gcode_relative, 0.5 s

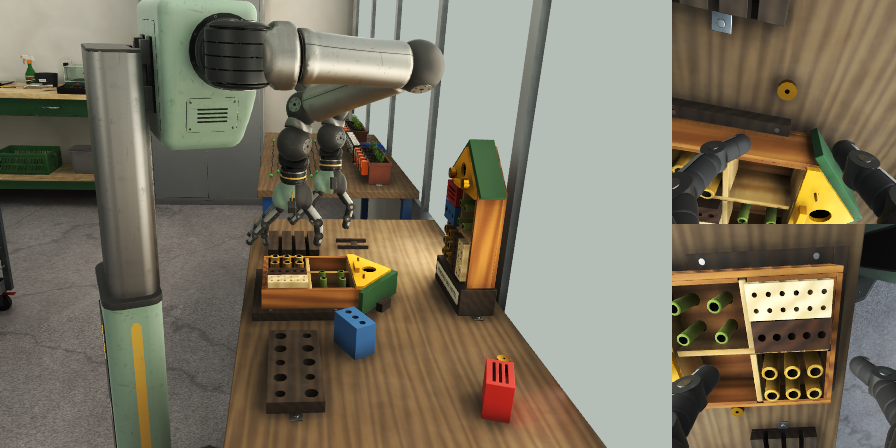R 254 -28 168, 1 7 -100, -95 32 1, 101, tips 0 -60 145, 23 97 134, 0 58 147, -23 96 135. L 424 132 135, -6 -14 -99, 97 -24 -2, 63, tips 0 47 145, 23 -102 129, 0 -33 147, -23 -102 129. Base. Camera -209 -1212 659, 41 85 -33, 90 -43 4

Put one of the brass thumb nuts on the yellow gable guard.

T1 G91 G1 X58.8 Y-89.4 Z22.3 A6.2 B-2.4 C2.2 S101.2
T1 M100 (index) 0.0 2.1 -2.0
T1 M100 (ring) 0.0 3.0 -3.1
T2 G91 G1 X-0.6 Y-2.2 Z-67.0 A7.7 B-0.7 C2.0 S40.8
T2 M100 (thumb) 0.0 -8.8 -0.1
T2 M100 (middle) 0.0 1.7 0.1
